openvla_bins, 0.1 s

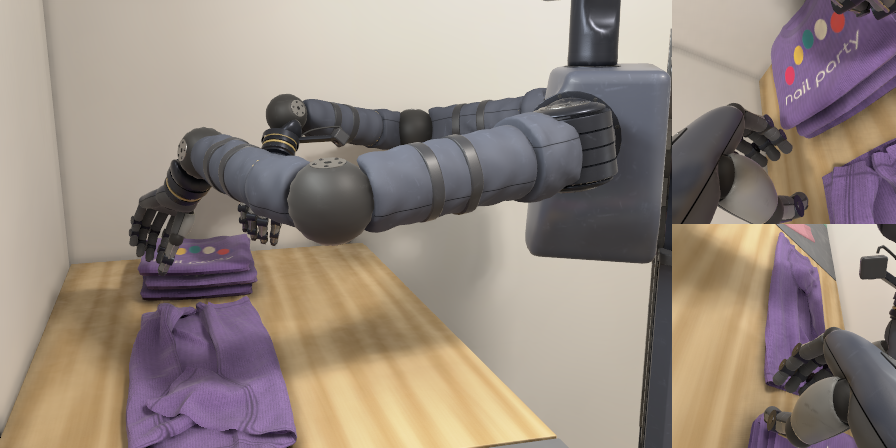R -107 18 1307, -12 97 20, -10 19 -98, 22, tips 15 28 124, 21 65 125, 4 65 125, -13 66 121, -28 68 109. L -275 57 1216, -33 93 15, 37 28 -89, 42, tips 15 -18 125, 21 -75 125, 4 -76 125, -13 -75 122, -28 -78 109. Base. Camera 1226, -2 -97 -23

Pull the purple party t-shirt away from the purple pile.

128 128 128 128 128 128 60 128 128 128 128 128 128 128 128 128 128 128 128 128 128 128 125 129 127 131 128 118 111 128 128 128 128 128 128 128 128 128 128 128 128 128 128 128 128 128 128
